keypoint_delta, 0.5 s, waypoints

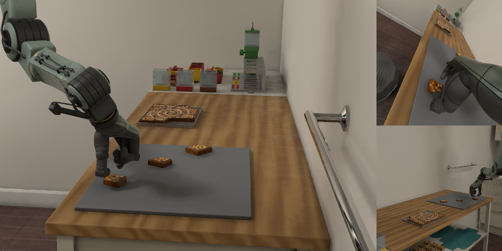R -169 477 1310, 0 100 0, 40 0 91, 25, tips 22 26 129, 22 87 131, 8 52 90, -13 48 79. Base. Camera 513, 0 26 96, 100 -1 0

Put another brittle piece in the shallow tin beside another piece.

R500515500498499496502499504t500500500i500500500m500500499r500500500 B500500500
